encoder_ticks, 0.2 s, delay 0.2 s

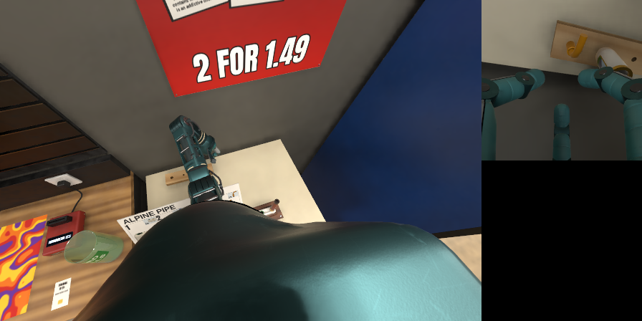R joints -2 34 69 -35 -111 -74, 562 -37 136, 12 5 -99, 38 92 10, 41, tips 0 -29 152, 25 14 152, -25 14 152. Torso joints 828. Base. Camera 92 -24 856, 46 -19 -87, -38 -93 0
2028,2432,2834,1644,791,1206,41,0,-29,152,25,14,152,-25,14,152,828,0,0,2048

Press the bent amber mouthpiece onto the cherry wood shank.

1997,2409,2843,1659,765,1338,41,0,-29,152,25,14,152,-25,14,152,828,0,0,2048
